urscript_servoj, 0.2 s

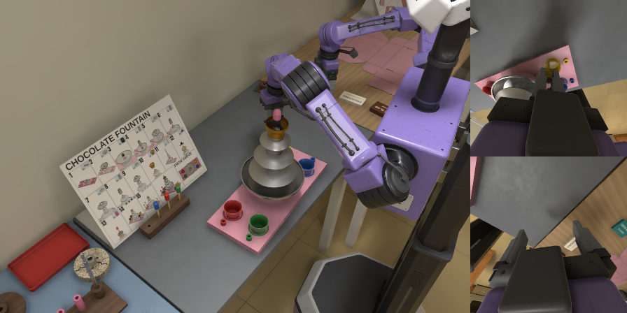R joints 141 76 39 124 -50 -100 32, 410 -320 171, 0 0 -100, 66 -75 0, 94. L joints 131 -4 47 86 -19 -70 39, 478 -40 175, 2 1 -100, -62 -78 -2, 14. Torso joints 743. Base. Camera 31 993 1116, 36 -61 -71, -87 -50 0
servoj([2.4591, 1.3212, 0.6880, 2.1599, -0.8751, -1.7508, 0.5564]) # right
rq_move(1) # right
servoj([2.2868, -0.0658, 0.8226, 1.5082, -0.3334, -1.2231, 0.6878]) # left
rq_move(218) # left
set_torso([0.743])
set_base([0.000, 0.000, 0.0000])

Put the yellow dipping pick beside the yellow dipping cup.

servoj([2.4581, 1.3221, 0.6876, 2.1606, -0.8774, -1.7490, 0.5557]) # right
rq_move(0) # right
servoj([2.3094, -0.1505, 0.8500, 1.5794, -0.3440, -1.1229, 0.8017]) # left
rq_move(255) # left
